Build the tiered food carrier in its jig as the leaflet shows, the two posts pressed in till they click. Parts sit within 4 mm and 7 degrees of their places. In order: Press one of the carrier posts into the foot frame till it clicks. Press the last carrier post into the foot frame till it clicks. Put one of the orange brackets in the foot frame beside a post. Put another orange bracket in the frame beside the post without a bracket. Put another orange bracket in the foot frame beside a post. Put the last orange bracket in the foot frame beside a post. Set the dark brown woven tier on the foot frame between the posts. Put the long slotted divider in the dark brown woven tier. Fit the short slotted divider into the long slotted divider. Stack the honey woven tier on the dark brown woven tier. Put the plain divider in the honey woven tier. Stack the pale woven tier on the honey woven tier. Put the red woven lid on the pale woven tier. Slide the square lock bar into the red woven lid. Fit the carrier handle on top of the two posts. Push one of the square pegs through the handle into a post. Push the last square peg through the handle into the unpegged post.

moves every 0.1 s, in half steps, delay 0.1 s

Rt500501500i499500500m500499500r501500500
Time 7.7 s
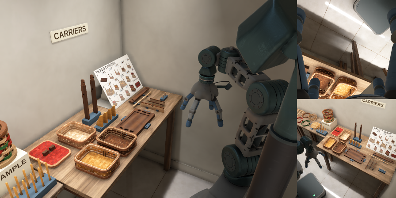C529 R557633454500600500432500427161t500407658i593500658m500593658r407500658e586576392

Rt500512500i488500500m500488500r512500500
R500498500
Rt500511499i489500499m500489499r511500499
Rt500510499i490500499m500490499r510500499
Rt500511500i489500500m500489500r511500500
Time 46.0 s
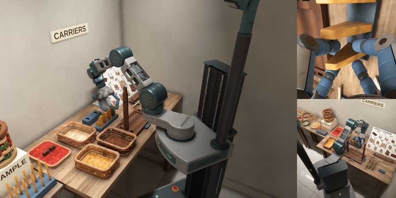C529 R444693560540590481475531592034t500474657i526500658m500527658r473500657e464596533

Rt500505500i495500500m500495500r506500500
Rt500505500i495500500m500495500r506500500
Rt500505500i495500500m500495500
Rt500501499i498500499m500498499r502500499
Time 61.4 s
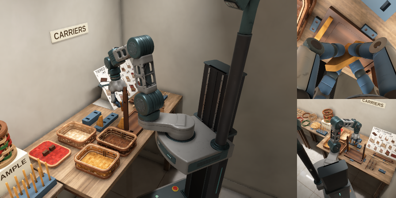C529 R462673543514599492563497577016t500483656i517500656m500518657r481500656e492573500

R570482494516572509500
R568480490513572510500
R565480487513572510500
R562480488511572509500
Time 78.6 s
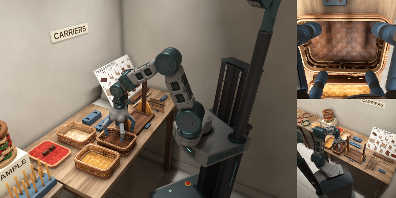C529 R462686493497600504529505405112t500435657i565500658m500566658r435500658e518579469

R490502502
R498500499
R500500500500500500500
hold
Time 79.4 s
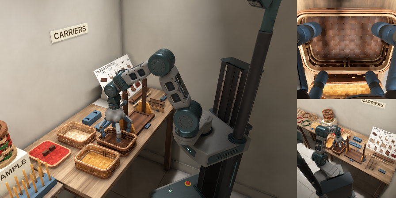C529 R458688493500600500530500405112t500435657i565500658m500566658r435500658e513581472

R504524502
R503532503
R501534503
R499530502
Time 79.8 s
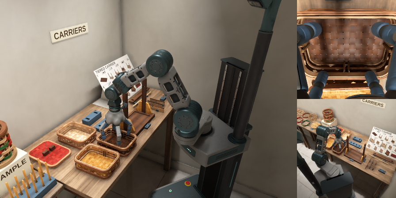C529 R459693493500600500530500405112t500435657i565500658m500566658r435500658e511582473

R500520500
R500510500
hold
hold
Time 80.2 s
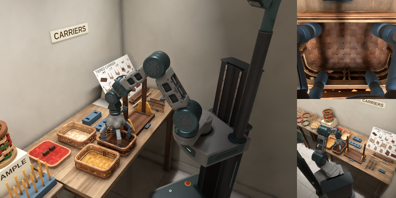C529 R459698493500600500530500405112t500435657i565500658m500566658r435500658e508584474

hold
Rt500490500i510500500m500509500r490500500
R501500498500498500500
Ri508500500m500508500
Ri505500499m500506499
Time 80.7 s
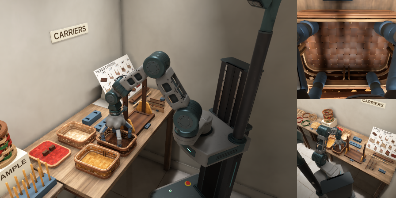C529 R459698493500600500531500405122t500429658i570500658m500570658r430500658e508584474

Rt500494499i506500499m500507499r493500499
Rt500493499i507500499m500508499r492500499
Rt500492499i508500499m500509499r491500499
R500498500t500491499i509500499m500510499r490500499
R500490500i510500498m500511498r489500498
R503480499500502500500t500490498i511500498m500512498r488500498
R518468488500512500500t500489498i512500498m500513498r487500497
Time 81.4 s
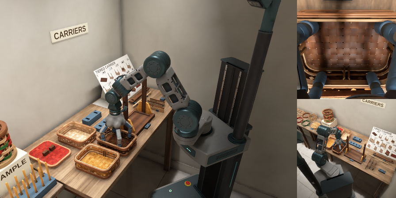C529 R459696493500600500531500405122t500429658i571500658m500570658r430500659e509583473

R538460477500524500500t500488498m500514497r486500497
R563452466500534500500t500487498i513500498m500515497r485500497
R581448463500542500500t500486497i514500497m500516496r484500496
R594450475500550500500i515500497m500517496r483500496
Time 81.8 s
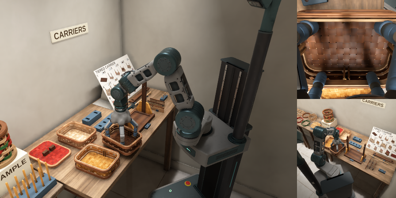C529 R468687488499600500512500401122t500429658i571500658m500570658r430500658e519578469

R599456493499556497500t500485497i516500497m500518496r482500496
R599464517499560497500t500484496i517500496m500519496r481500495
R596472540499564497500t500483496i518500496m500520496r480500495
R588484564499566497500m500521495r479500495
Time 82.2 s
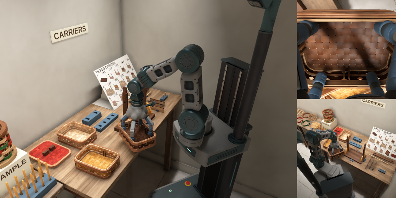C529 R489679488499600500471500404122t500429658i571500658m500570658r430500658e540572461

R575498583501566498500t500482496i519500495m500522495r477500495
R559510595501564498500t500481496i520500495
R547516603501562498500t500480495i521500494m500523494r476500494
R532524608500558500500t500479495i522500495m500524494r475500494
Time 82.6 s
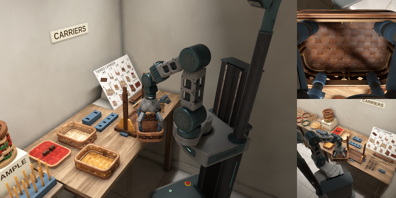C529 R504679505500600500430500429122t500429658i571500658m500570658r430500658e544571460

R524528606500552500500i523500494m500525493r474500493
R515530596501546498500t500478495m500526493r473500493
R508526582501538498500t500477495i524500494m500527493r472500493
R502520560500528500500t500476494i525500493m500528492r471500492e479514554
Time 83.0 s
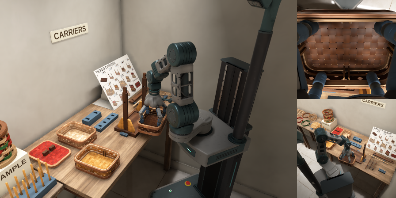C529 R509685526500600499409500459122t500429658i571500658m500570658r430500658e533572475

R500514539502516501500t500475494i526500493m500529492r470500492
R501506518503508499500t500475493i527500492m500530491r469500491
Rt500474493i528500493m500531491r468500491
Rt500473493i529500492m500532491r467500490
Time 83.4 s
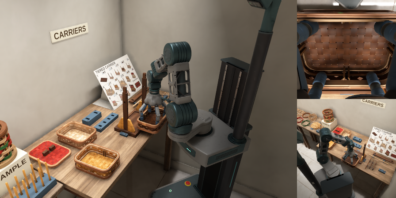C529 R509688534500600500405500470122t500429658i571500658m500570658r430500658e530575484

Rm500533490r466500490
Rt500472492i530500491m500534490r465500489
Rt500471492i531500491m500535489r464500489
R490500502t500470492i532500491r463500489
R474498509499498502500t500469491i533500490m500536488r462500488
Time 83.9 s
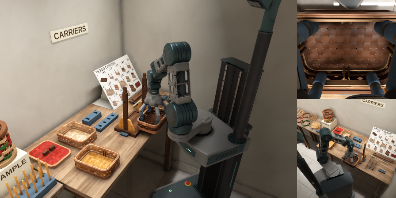C529 R509688533501600500405501470122t500429658i571500658m500570658r430500658e530575483

R454498519m500537488r461500487
R436500531t500468490i534500489m500538487r460500486
R427504538t500467490i535500489m500539487r459500486
R424506539i536500489m500540487
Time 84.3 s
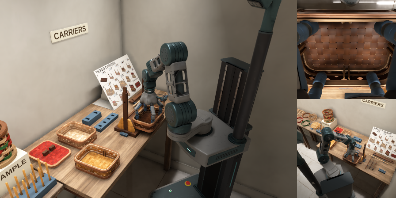C529 R500687537500600500405500469122t500429658i571500658m500570658r430500658e525576488

R430506535t500466489m500541486r458500485
R440506528t500465489i537500488m500542485r457500484
R456508522502500501500i538500488r456500484
R472508514t500464488i539500487m500543484r455500483
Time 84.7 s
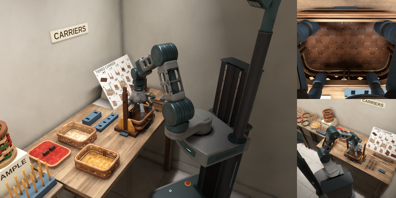C529 R486689545500600500405500469122t500429658i571500658m500570658r430500658e517580497

R486510507t500463488m500544484r454500483
R497512503i540500486m500545483r453500482
R499512502i541500485m500546482r453500481
R500510500i542500485m500547482r452500481
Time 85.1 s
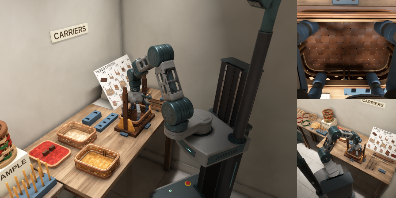C529 R482691547500600500405500469122t500429658i571500658m500570658r430500658e513582499

R500508500m500547481r452500480
Ri543500484m500548481r451500480
Ri544500484m500548481
Ri544500484m500549480
Ri545500483
Rt500500499i502500499m500503498r497500498
Rt500508499i493500499m500494499r506500499
R501500498t500510499i491500499m500491499r509500499
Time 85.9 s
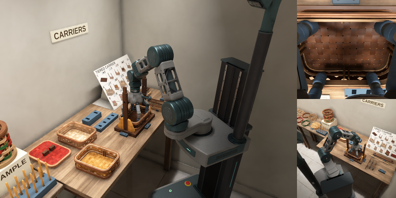C529 R482693547500600500405500469122t500429658i571500658m500570658r430500658e513583500

R500498500t500512500i489500500m500488500r512500500
R500490500t500513500i488500500m500487500r513500500
R500478500t500512500i488500500m500488500r512500500
R497466503t500512500i488500500m500488500r512500500
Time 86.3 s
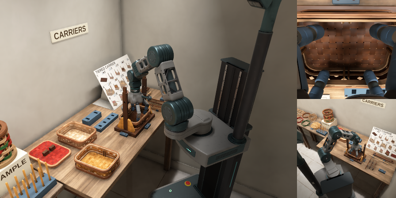C529 R482692547500600500405500469098t500442657i560500657m500559657r441500657e513582500

R488456512t500512500i488500500m500488500r512500500
R474458524t500512500i488500500m500488500r512500500
R461464533498498499500t500512500i488500500m500488500r512500500
R452474545t500512500i488500500m500488500r512500500
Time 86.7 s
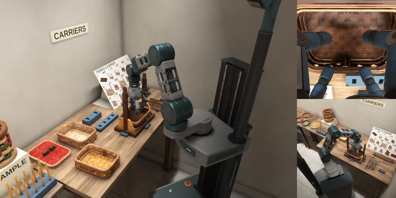C529 R479684550500600501405500469069t500457657i546500658m500545657r455500657e514581499

R447482558500498500500t500512500i488500500m500488500r512500500
R445490566t500511500i488500500m500488500r512500500
R449494572499498502500t500505500i489500500m500489500r510500500
R456498577t500504500i495500500m500495500r505500500
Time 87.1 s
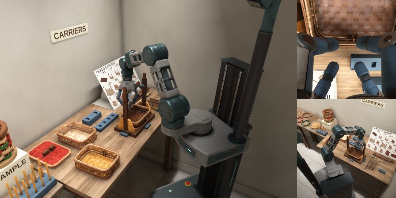C529 R468679561501600500405501468041t500472657i532500658m500532657r469500657e506585508

R464502583502498501500t500501500m500499500r501500500
R478506582502496501500t500512495i483500492m500484492r517500492
R492506579t500501499i498500499m500498499r502500499e486532557
R509506574501498503500t500508497i487500495m500487495r513500495
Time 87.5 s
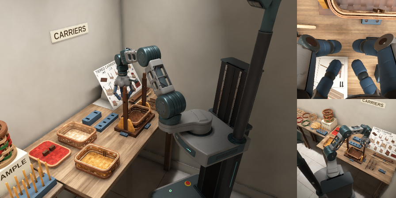C529 R461680578501600500406501466028t500477657i525500657m500524657r476500656e500591522

R528508567t500494503i506500504m500506504r493500504
R545510557502498501500i505500503
R558512547
R569512537500500500500m500504501
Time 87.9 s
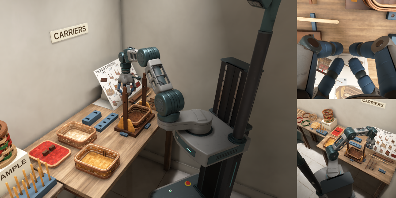C529 R466682592500600500406500465024t500477657i521500656m500521656r479500656e501595532

R578512527r499500500
R583514514500502500500
R584516502
R580520491500504500500
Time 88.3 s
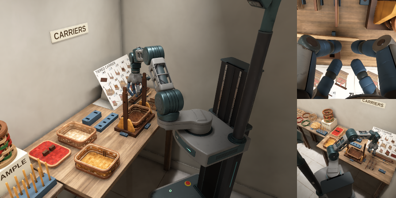C529 R482684598500600500406500465030t500475658i524500657m500524657r476500657e507594535

R575522483500504500500
R564526478500504500500
R553530477
R534536482501502498500
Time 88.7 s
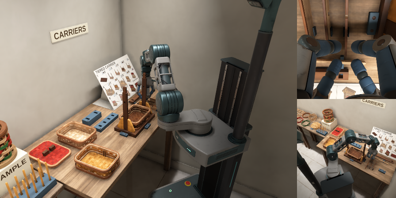C529 R498689595499600500405499468030t500475658i524500657m500525657r476500657e515591533

R515540491e501516503
R503540497e496522509
R500534500e495518511
R500522500e497510507
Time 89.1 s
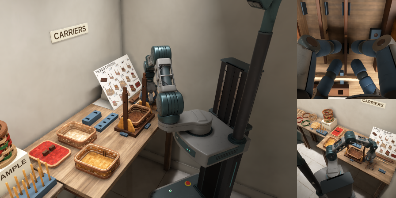C529 R502697593500600500405500469030t500475658i524500657m500525657r476500657e516593533

R500514500
R500506500
R500502500
hold
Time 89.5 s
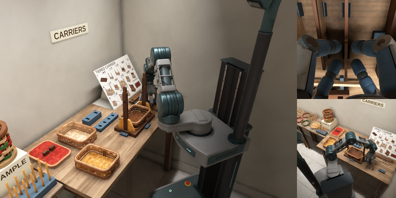C529 R502701593500600500405500469030t500475658i524500657m500525657r476500657e516595534

hold
R500500500500502500500t500505500i495500500m500495500r505500500
R502500501
Rt500506500i495500500
R502500501498500499500t500506500i495500500m500495500r505500500
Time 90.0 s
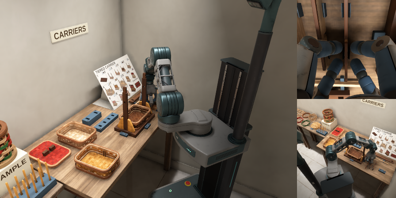C529 R503701593500600500405500470024t500479658i521500657m500522657r479500657e516595534

Rt500506500i495500500m500495500r505500500
Rt500506500i495500500m500495500r505500500
Rt500506500i495500500m500495500r505500500
Rt500500499i500500499m500495500r505500500
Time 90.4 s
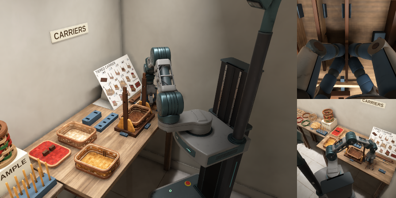C529 R503701593500600499405500469013t500485658i516500658m500517657r484500657e515595535

Rt500503499i497500499m500498499r502500499
Rt500508496i489500495m500491495r508500495
Rt500513493i481500490m500484490r515500490
R500498500t500515491i478500487m500479487r520500488
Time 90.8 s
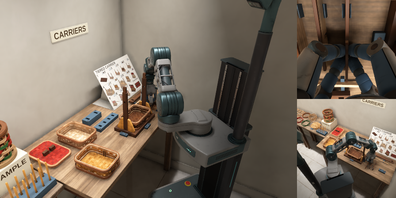C529 R503701593500600499405500470009t500487658i515500658m500515657r486500657e516595535

R500490500
R500480500
R500470500t500513493m500481489r518500490
R503462497500502500500
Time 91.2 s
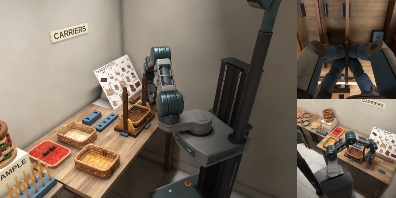C529 R503698593500600500405500470007t500488657i514500657m500513657r488500656e516594534

R520458489500512500500
R541458476500526500500
R558460457500538500500
R565462437500548500500
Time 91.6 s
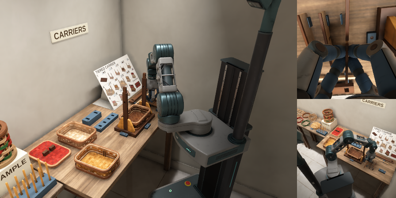C529 R509690589500600500402500482007t500488657i514500657m500514657r488500656e518589529

R557464418500556500500
R541466405498562499500
R518468399498566499500
R494470399498568499500
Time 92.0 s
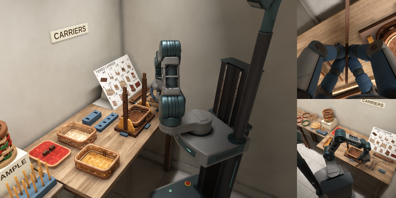C529 R519682571500600500403500524007t500488657i514500657m500513657r488500656e525580512

R466470407498568499500
R443472421498568499500
R417474440498564499500
R403478458497560501500
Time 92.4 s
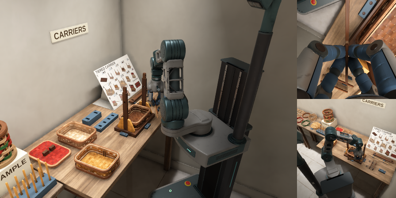C529 R510676553500600501426499568007t500488657i514500657m500513657r488500656e526575494

R401484483497556501500
R409492504499552502500
R425504522500544500500
R447514527499534502500
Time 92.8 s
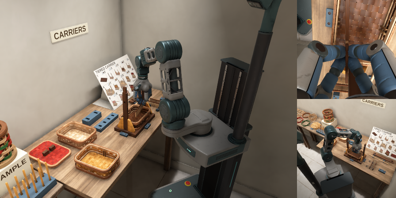C529 R491673551500600500458500591007t500488657i514500657m500514657r488500656e521575493

R472522519499520502500
R491526507
R500522500
R500514500
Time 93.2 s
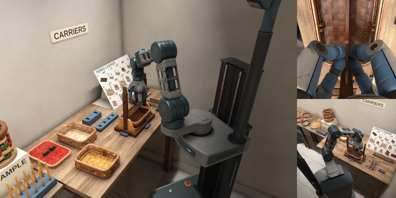C529 R485678554500600500470500595007t500488657i514500657m500514657r488500656e517578499

R502506501
Rm501481489
R500500500m501481489
Rm501481489
Rm501481489
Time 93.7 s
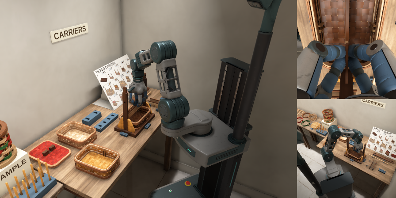C529 R485679554500600500470500595007t500488657i514500657m500514657r488500656e516578500

R499504497m501481489
R497506497499498502500m501481489
R497506497m501481489r517499490
R501504498m502481489
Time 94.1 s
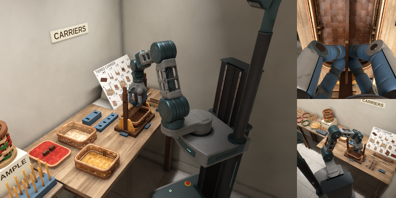C529 R485680553499600500469500595007t500488657i514500657m500514657r488500656e516578500

R501506498i479499487m502481488r517499490
R500510500i479499487m502481488r517499490
R500512500m502481489r517499490
R500514500m502481489r517499490
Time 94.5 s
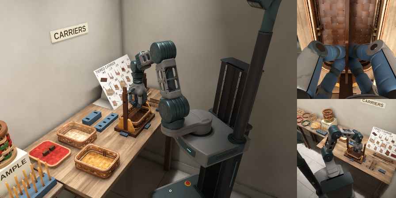C529 R485682553499600500469500595006t500488657i513500657m500513656r488500656e516578500

Rm502481489r517499490
Rm502481489r517499490
R500500500m502481489r517499490
Rm502481489r517499490
R500502500m502481489r517499490
R500508500i479499487m502481489r517499490
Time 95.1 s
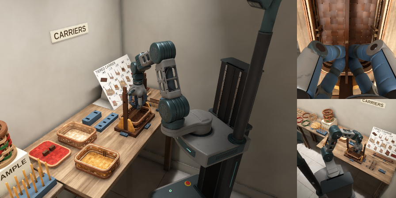C529 R485683553499600500469500595006t500488657i513500657m500513657r488500656e516579501

R498516499i479499487m502481489r517499490
R498524499i479499487m502481489r517499490
R500530500i479499487m502481489r517499490
R502534501i479499487m502481489r517499490
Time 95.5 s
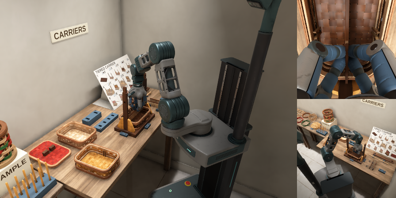C529 R485687553499600500469500595007t500488657i513500657m500513657r488500656e515580502

R502532501i479499487m502481489r517499490
R500526500i479499487m502481489r517499490
R500520500t501513493i479499487m502481489r517499490
R500512500t501513493i479499487m502481489r517499490
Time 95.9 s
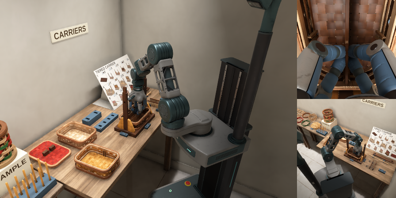C529 R485694553499600500469500595007t500488657i513500657m500513657r488500656e513582505

Rt501513493i479499487m502481489r517499490
Rt501513493i479499487m502481488r517499490
Rt501513493i479499487m502481488r517499490
Rt500510495i484499491m502485492r513499493
R500502500t500503499i494500498m501495498r505500498
R500498500t500499500i501500500m500501500r499500500
R500488500t500497500i503500500m500503500r497500500
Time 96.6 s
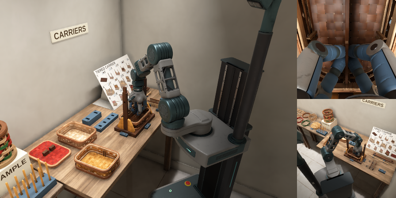C529 R485694553499600500469500595007t500488657i514500657m500514657r487500656e513582506

R500476500t500495499i505500499m500505499r495500499
R500460500t500488500i510500500m500511500r489500500
R503450499500498500500t500488499i511500499m500511500r488500500
R523450488500486500500t500493500i506500500m500506501r493500501
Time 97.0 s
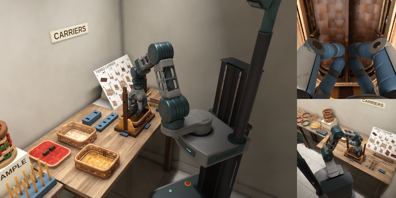C529 R485689553499600500469500595019t500481657i519500657m500519657r482500656e514580504

R548456480500474500500t500499500
R578466477500462500500i499500501m500499501r501500501
R596478485500452500500m500499500
R603490508501446498500
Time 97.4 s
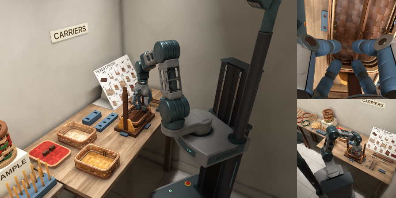C529 R494680550499600500453499588032t500475657i525500657m500525658r475500657e521576495

R599498534501442498500
R584504563499438497500e514510543
R567508581499434497500
R541512596501432498500
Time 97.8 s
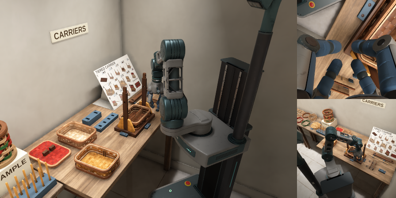C529 R514679556499600500421499561031t500475657i525500658m500525657r476500658e526575496

R516516609501430498500
R487518610501432498500
R465520605503436499500
R452524599502440501500
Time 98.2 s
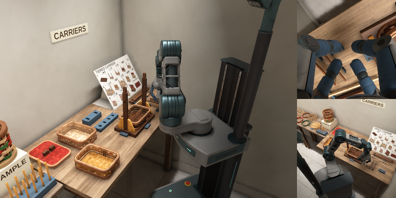C529 R519682577500600499401500515031t500475657i525500658m500525657r476500658e525581515

R450530596502448501500
R458540582502458501500
R467550562504468502500
R479552532504482502500
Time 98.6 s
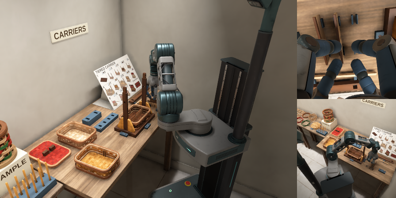C529 R510688597500600498403500477031t500475657i525500658m500525657r476500658e520591534

R491548511
R497538501
R499528497
R499518497
